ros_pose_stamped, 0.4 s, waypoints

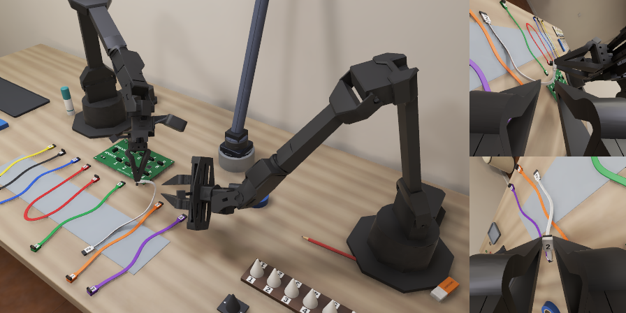R 283 -73 102, 45 35 -82, -46 -70 -55, 13. L 278 12 101, 8 -94 -32, -55 -31 77, 18. Camera 746 527 691, -65 -47 -59, -58 82 0
right_pose: {position: {x: 0.2835, y: -0.0731, z: 0.1023}, orientation: {x: -0.906, y: 0.299, z: -0.167, w: 0.247}}
right_gripper: {position: 0.0130}
left_pose: {position: {x: 0.2782, y: 0.0121, z: 0.1011}, orientation: {x: 0.783, y: -0.214, z: 0.198, w: 0.549}}
left_gripper: {position: 0.0178}

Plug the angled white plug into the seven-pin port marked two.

right_pose: {position: {x: 0.2651, y: -0.1244, z: 0.1093}, orientation: {x: -0.791, y: 0.557, z: -0.092, w: 0.235}}
right_gripper: {position: 0.0030}
left_pose: {position: {x: 0.2746, y: 0.0623, z: 0.1202}, orientation: {x: 0.783, y: -0.213, z: 0.200, w: 0.549}}
left_gripper: {position: 0.0177}
